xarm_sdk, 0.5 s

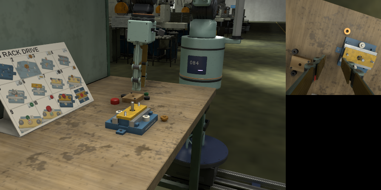R 909 -50 130, 3 -4 -100, 99 15 2, 55. Base. Camera 1848 387 401, -87 -39 -30, -41 91 1
arm.set_servo_cartesian([909.4, -50.5, 130.4, 178.8, 2.7, 98.8])
arm.set_gripper_position(266)
base.move(0.0, 0.0, 0.0)

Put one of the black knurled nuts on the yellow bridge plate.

arm.set_servo_cartesian([774.6, -83.2, 93.8, 180.4, 1.0, 105.4])
arm.set_gripper_position(205)
base.move(-0.1, 0.0, 0.0)
